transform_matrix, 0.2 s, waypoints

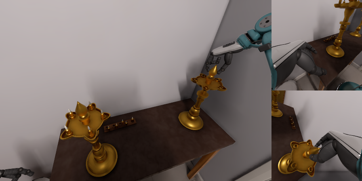R 503 -538 389, 0 0 -100, 79 61 0, 18, tips 16 22 124, 16 66 125, 7 45 62. L 362 315 149, -18 -65 -74, -96 26 0, 48, tips 15 -4 125, 15 -90 126, 6 -44 74. Base. Head -18 38. Camera 144 -27 652, 75 -24 -62, -31 -95 0
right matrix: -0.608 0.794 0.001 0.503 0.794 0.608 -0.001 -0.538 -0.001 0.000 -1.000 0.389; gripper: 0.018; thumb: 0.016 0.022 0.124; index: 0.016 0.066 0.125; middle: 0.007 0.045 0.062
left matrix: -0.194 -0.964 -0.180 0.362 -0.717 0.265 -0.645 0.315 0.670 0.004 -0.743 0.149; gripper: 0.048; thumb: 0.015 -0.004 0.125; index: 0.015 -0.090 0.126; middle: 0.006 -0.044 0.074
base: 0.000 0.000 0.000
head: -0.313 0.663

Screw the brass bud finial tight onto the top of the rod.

right matrix: -0.237 0.971 0.000 0.503 0.971 0.237 0.000 -0.538 0.000 0.000 -1.000 0.388; gripper: 0.003; thumb: 0.016 0.037 0.120; index: 0.018 0.053 0.121
